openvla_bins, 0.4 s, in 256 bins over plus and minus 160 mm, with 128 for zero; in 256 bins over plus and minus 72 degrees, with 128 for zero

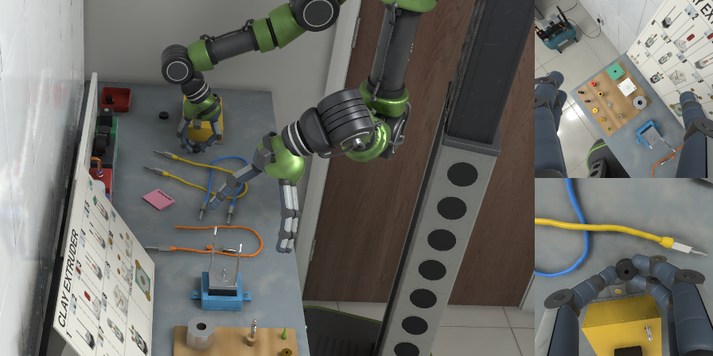R -173 -79 2145, -15 78 60, -99 -12 -9, 13, tips 0 -15 143, 12 17 146, -12 13 145. L -29 73 1421, -43 89 12, -79 -44 43, 126, tips 0 75 145, 12 -74 147, -12 -74 147. Base. Camera 1281, 12 -79 -60

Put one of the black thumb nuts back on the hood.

128 110 120 135 88 111 0 128 127 130 128 126 127 128 128 129 128 128 128 128 128 128 255 128 128 128 128 128 128 128 128 128 128 128 128
